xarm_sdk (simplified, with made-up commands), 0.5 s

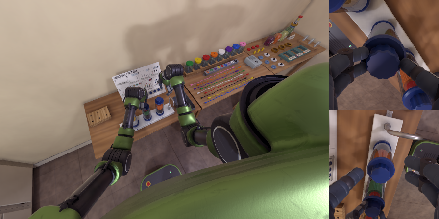R 593 -287 316, 1 0 -100, -95 -30 -1, 54, tips 0 -36 146, 12 35 146, -12 35 147. L 592 -119 244, 1 0 -100, 74 -67 0, 40, tips 0 29 144, 12 -28 146, -12 -29 146. Base. Camera 94 -32 1009, 45 -23 -87, -45 -89 0
right.set_servo_cartesian([592.9, -287.2, 316.2, -179.7, -0.1, -72.7])
right.set_gripper_position(365)
right.move_thumb(0.0, -36.4, 145.8)
right.move_index(11.5, 34.6, 146.4)
right.move_middle(-11.5, 35.2, 146.7)
left.set_servo_cartesian([592.3, -119.0, 243.7, 179.7, -0.2, 47.6])
left.set_gripper_position(273)
left.move_thumb(0.0, 29.1, 144.2)
left.move_index(11.5, -28.0, 146.0)
left.move_middle(-11.5, -28.9, 146.4)
base.move(0.0, 0.0, 0.0)

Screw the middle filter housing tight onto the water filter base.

right.set_servo_cartesian([593.2, -287.0, 316.1, -179.7, -0.1, -72.7])
right.set_gripper_position(366)
right.move_thumb(0.0, -36.3, 145.9)
right.move_index(11.5, 34.9, 146.4)
right.move_middle(-11.5, 35.0, 147.1)
left.set_servo_cartesian([591.3, -119.5, 243.6, 179.7, -0.2, 40.3])
left.set_gripper_position(145)
left.move_thumb(0.0, 10.7, 139.2)
left.move_index(11.5, -14.2, 142.5)
left.move_middle(-11.5, -13.8, 142.5)
